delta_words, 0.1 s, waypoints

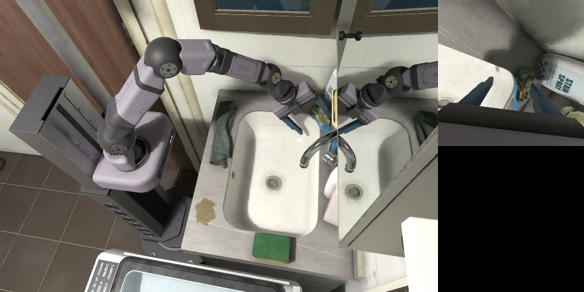R 196 858 587, 54 84 -5, 83 -53 16, 99. Camera 1651, -13 85 52, 99 15 0

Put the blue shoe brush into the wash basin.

R left 2 up 6 near 2 ccw 2 tipleft 1 close 20
